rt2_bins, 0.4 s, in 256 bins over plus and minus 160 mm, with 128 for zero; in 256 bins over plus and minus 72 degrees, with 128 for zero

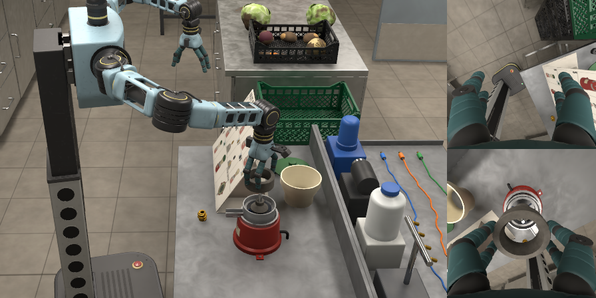R 494 -385 252, 0 1 -100, -72 -70 0, 75, tips 19 -45 131, 19 46 131, -19 47 131, -19 -47 131. L 421 293 320, 0 0 -100, 81 -58 0, 112, tips 19 66 131, 19 -66 131, -19 -66 131, -19 66 131. Base. Camera -1 -1744 1292, 22 81 -55, 97 -25 2

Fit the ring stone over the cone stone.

0 128 128 128 128 128 128 117 128 128 128 128 128 128 128 128 128 128 128 128 128 128 128 128 128 128 0 128 128 128 128 128 128 128 128 128 128 128 128 128 128 128
